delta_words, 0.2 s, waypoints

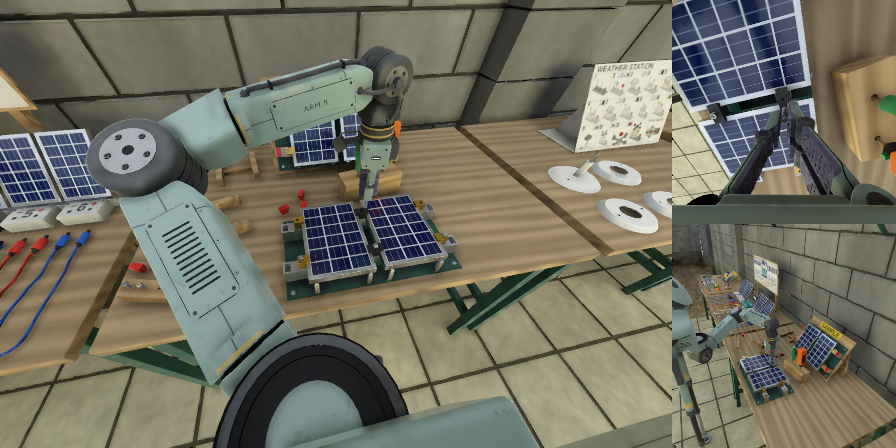R 78 359 420, 0 100 0, 3 0 100, 8. Base. Head -11 49. Camera 1340, 0 75 66, 100 0 0

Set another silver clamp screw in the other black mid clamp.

R left 10 down 2 near 1 tipaway 0 close 1 B500500500
